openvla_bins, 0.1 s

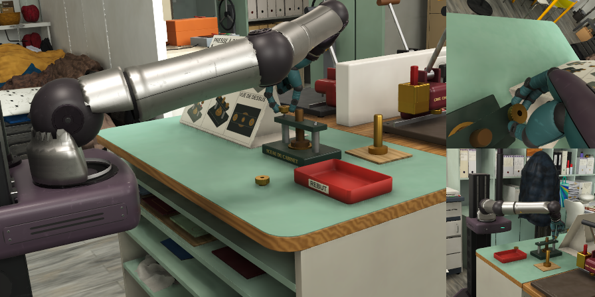R 149 -101 1330, 6 96 27, -90 -6 43, 21, tips 14 29 124, 25 64 125, 6 65 125, -10 43 56, -22 41 51. Camera 382, -7 -96 -27

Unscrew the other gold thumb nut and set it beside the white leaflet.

126 126 128 128 131 129 16 128 128 128 128 128 128 128 128 128 128 128 128 128 128 128
